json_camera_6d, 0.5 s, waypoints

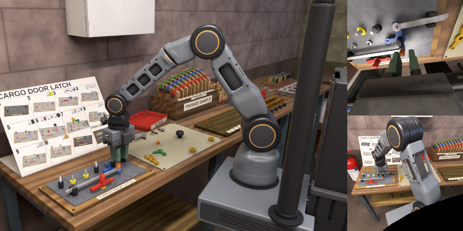R -184 134 1073, -4 94 33, 64 -23 73, 20. Base. Camera 562, 3 -94 -33
{"arm": {"position": [-0.184, 0.134, 1.073], "rotation": [-0.763, -0.243, 0.599, 0.645, -0.230, 0.729], "gripper": 0.020}, "base": [0.000, 0.000, 0.000]}

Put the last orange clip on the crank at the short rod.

{"arm": {"position": [-0.102, 0.064, 1.241], "rotation": [-0.816, -0.220, 0.535, 0.578, -0.252, 0.777], "gripper": 0.027}, "base": [0.000, 0.000, 0.000]}
